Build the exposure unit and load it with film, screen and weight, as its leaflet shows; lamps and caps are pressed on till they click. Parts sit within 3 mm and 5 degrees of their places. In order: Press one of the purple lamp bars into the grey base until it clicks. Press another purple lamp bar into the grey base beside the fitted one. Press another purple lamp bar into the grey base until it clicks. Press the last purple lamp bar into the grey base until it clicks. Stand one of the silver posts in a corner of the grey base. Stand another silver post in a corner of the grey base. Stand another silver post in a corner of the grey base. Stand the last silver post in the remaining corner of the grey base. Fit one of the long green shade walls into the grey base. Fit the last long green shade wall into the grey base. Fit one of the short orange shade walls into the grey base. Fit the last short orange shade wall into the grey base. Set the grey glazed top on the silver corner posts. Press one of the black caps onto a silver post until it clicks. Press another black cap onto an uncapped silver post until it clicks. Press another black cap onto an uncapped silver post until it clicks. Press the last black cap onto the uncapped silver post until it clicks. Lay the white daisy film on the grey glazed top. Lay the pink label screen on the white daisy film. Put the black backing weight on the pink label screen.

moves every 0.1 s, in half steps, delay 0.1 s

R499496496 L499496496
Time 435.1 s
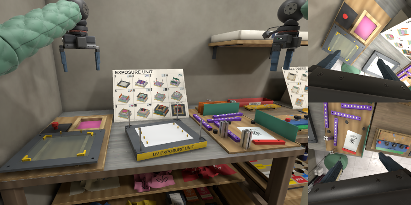C517 R626517422500600500583500555110e709476327 L426518419500600500583500555110e411510302

B496497500
R500496498 B485490500
B474482501
B471479502
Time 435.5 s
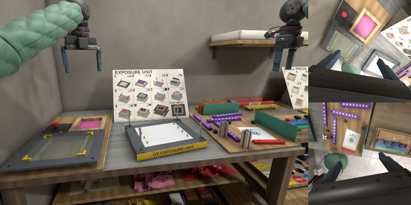C517 R632517420501600500583500555110e716476323 L431519416500600499583500555110e417510299

L511490493 B476483501
B487491500
hold
hold
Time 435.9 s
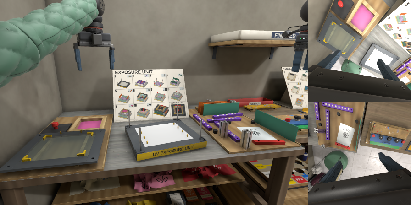C517 R642517417499600500583500555110e722475323 L441517412499600500583501555110e425510296

hold
hold
hold
hold
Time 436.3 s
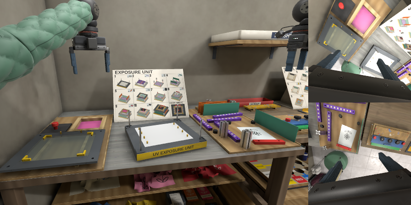C517 R638517418501600500583500556110e722475322 L438519413500600500583500556110e424510296

hold
hold
hold
R496496497 L496500497
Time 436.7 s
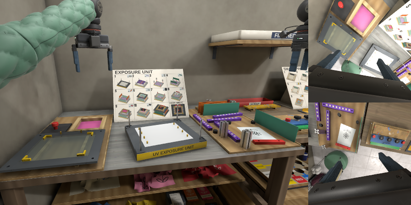C517 R640517417500600500583500555110e723476322 L440518413500600500583500555110e425510296

hold
R501498494
R499500496
R494502499500502502500
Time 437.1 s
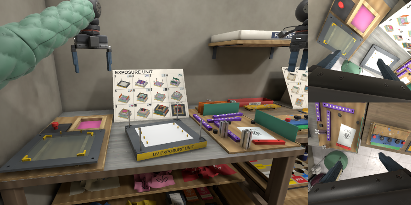C517 R640518417500600500583500555110e722476322 L440518413500600500583500555110e425510296

R488504500e493498521
R484506500e491502523
R482508499500502502500e491500521
R482510497500504502500e491498521
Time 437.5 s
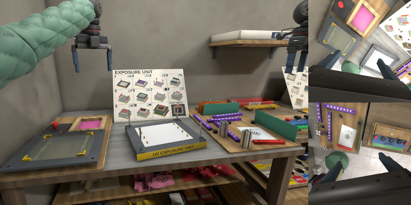C517 R637519418499600500584501554110e722477323 L440518413500600500583500555110e425510296

R480512497500504502500e491500523
R478512499500502502500e488502527
R474512500500504502500e488502529
R472516500498504502500e485502532
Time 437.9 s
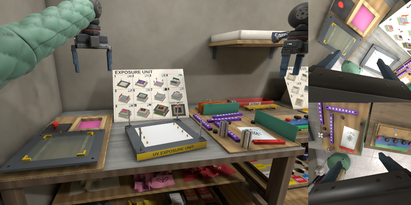C517 R632523418498600499586503552110e719480326 L440518413500600500583500555110e425510296

R470518500497504504500e486502530
R468516499499504504500e486500530 L498496498
R466518499499504504500e483502532
R464518499500504502500e483504534
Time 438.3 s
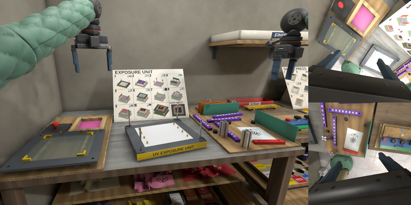C517 R625528419495600498587505549110e717482330 L440518413500600500583500555110e425510296

R462518501500506502500e481504536
R462518501498506502500e480502538
R462518501498506502500e480500538
R462520499500504502500e481500536
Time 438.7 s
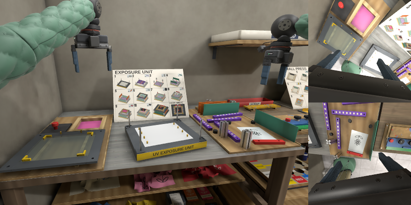C517 R617533420494600496589507545110e713484336 L440518413500600500583500555110e425510296

R460518498500506502500e478500537
R460516498500506502500e478500537
R460516498500506502500
R458518498500506502500
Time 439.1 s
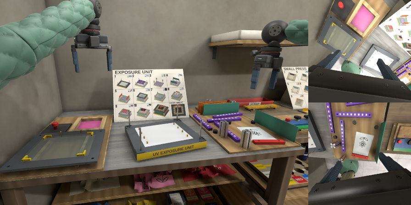C517 R609537420493600496590508542110e711485340 L440518413500600500583500555110e425510296

R460516498498506502500e475504537
R462514499500506502500e473504536
R464514499500506500500e475504535
R466514497500506500500e473506534
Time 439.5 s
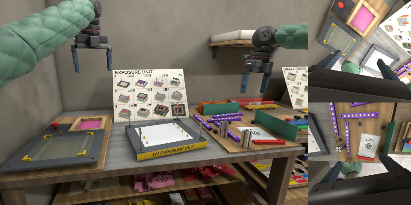C517 R600542421493600496593508537110e706484348 L440518413500600500583500555110e425510296

R466512499500506500500e473508533
R468512497500506500500e471512530
R470512498500506500500e474512529
R472512498500506498500e474510529
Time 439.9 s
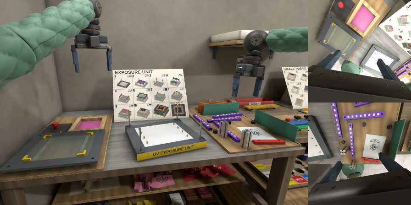C517 R593545421493600495594508533110e703482353 L440518413500600500583500555110e425510296

R474510500502506498500e474508529
R476508501502508498500e474510527
R478508499500508498500e474512525
R480508499500506498500e477508523
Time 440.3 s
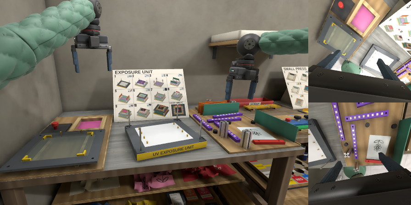C517 R587548422495600496596506527110e699480359 L440518413500600500583500555110e425510296

R482508499502506498500e477506523
R484508500502506498500e479506521
R486506498500506498500e479506521
R488506500500506498500e479508519
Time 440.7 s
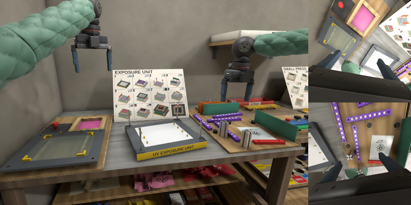C517 R584551422496600497597504523110e696478363 L440518413500600500583500555110e425510296

R490506501502506498500e481506518
R490504499502506498500e481504518
R492502499502506498500e481504518
R494504501e484504516
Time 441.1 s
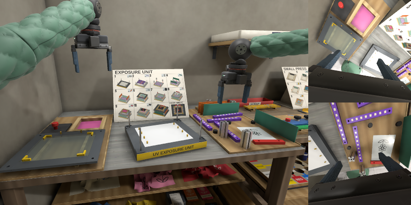C517 R582553422498600498598503519110e694477365 L440518413500600500583500555110e425510296

R496504499500504498500e484502516
R496502499500504498500e484506514
R496500499502504498500e484508512
R498500500502504498500e484508512
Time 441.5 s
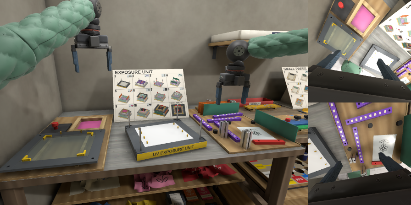C517 R581554423499600499599501516110e693474368 L440518413500600500583500555110e425510296

R498498500e486508510
R498500498500502500500e486508510
R498500498500502500500e486508510
R500498498502502498500e489508508
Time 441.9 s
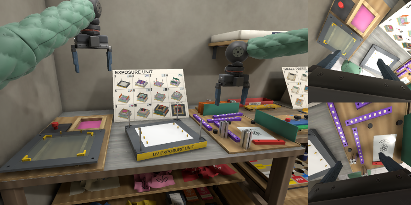C517 R580555424499600499599501514110e692473369 L440518413500600500583500555110e425510296

hold
hold
hold
R498498498
R498498498500500500460 L501496496500500500460
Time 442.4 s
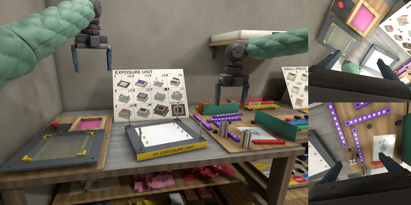C517 R580555424500600500599500514110e692473369 L440518413500600500583500555110e425510296

R500492498500500500460 L498492498500498500460
R501488496500500500460 L494490501500496500460e500480514
R501514496500502500460 L477506517500484500460e484462514
R499552496500502500460 L455532532502470500460e471446516
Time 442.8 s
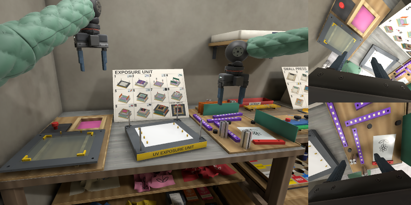C517 R580556424500600500599500513066e692473369 L438518415500600499580501560053e422507297

R499586496500500500468 L434554549502456500467e490454525
R500602498 L419568559502446500500e521468539
R501590496 L413580544502446500500e530486533
R501556496 L413584514502452500500e520502515
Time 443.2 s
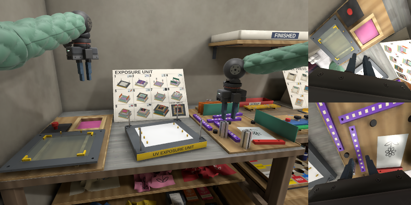C517 R580574423500600500599500513034e689480369 L424530425500600499558501582020e421501300

R501526494 L413586473502464500500e500522486
L420586440502478500500e482538459
R499494496 L428588423502472500500
L436596422502456500500
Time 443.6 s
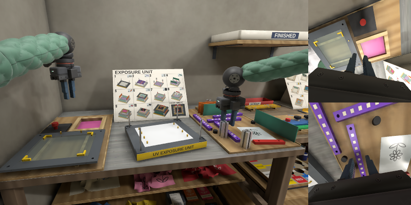C517 R580579423500600500599500513034e688483369 L406549419500600500536500593020e419506294

L451596430500444500500
L459598435500438500500
L471574451500448500500
L480548467500466500500
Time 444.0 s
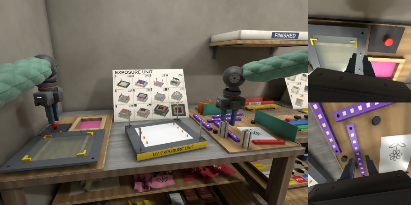C517 R580579423500600500599500513034e688484369 L396570404500600500495500600020e417520280

L490520482500482502500
hold
hold
hold
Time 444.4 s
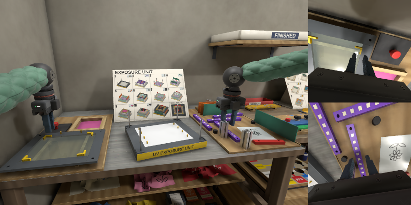C517 R580579423500600500599500513034e688484369 L394574402499600500483500599020e418524277

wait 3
R503494496 L501494496
R503492496
R501494496 L501496496
hold
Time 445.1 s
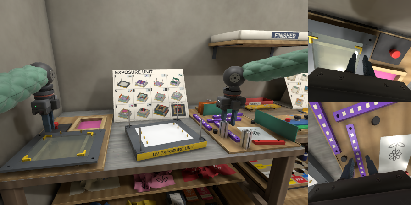C517 R581579423500600500599500513034e688483369 L394574401499600500484500599020e418524276

hold
R498512498
R498528500
R498534500
R498530498
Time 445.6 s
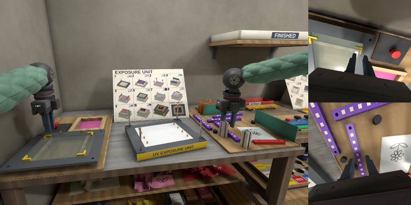C517 R580583423500600500599500513034e687486369 L394574401499600500484500599020e418524276

R501516496
L501496496
hold
hold
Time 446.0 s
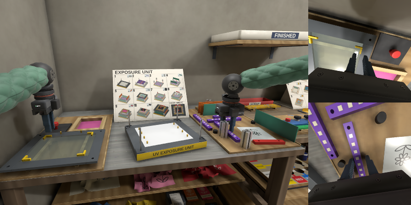C517 R580587423500600500599500513034e686487368 L394574402499600500484500599020e418524276

R500498498
hold
hold
hold
R498496498500500500466
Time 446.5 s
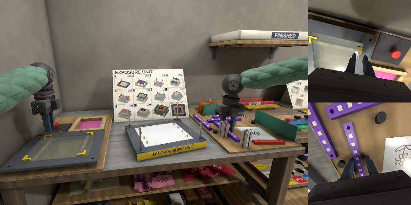C517 R580587423500600500599500513034e686487368 L394574401499600500484500599020e418524276

hold
R500496498
hold
hold
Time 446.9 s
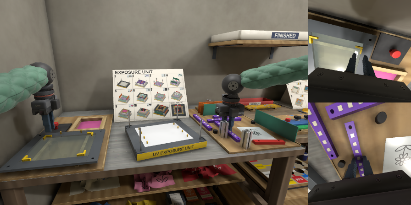C517 R580587423500600500599500513019e686487368 L394574401499600500484500599020e418524276

hold
R500488498
R500472498
R500450498
R499428496
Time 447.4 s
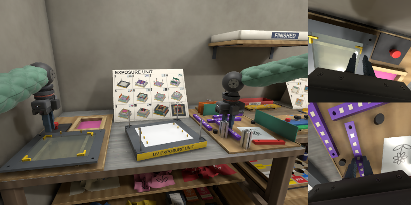C517 R581584423500600500599500513019e687486368 L394574401499600500484500599020e418524276

R494414497
R488416498
R480434499500494500500
R472454498500484500500
